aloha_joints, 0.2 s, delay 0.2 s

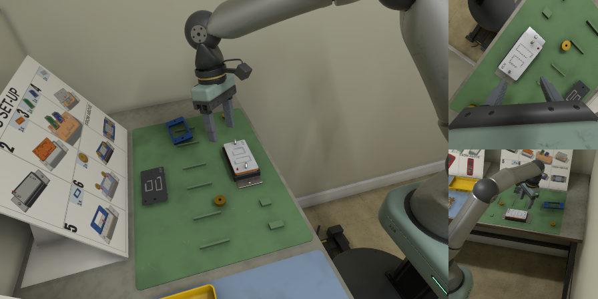R joints 59 33 35 82 -8 78 20, 491 -282 89, -5 23 -97, 72 69 13, 67. Torso joints 402. Camera 596 238 498, -15 -73 -67, -97 26 -6
[1.025, 0.578, 0.605, 1.435, -0.139, 1.366, 0.356, 0.61, 0.402]

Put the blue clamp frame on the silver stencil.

[0.984, 0.658, 0.662, 1.309, -0.383, 1.391, -0.204, 0.61, 0.402]
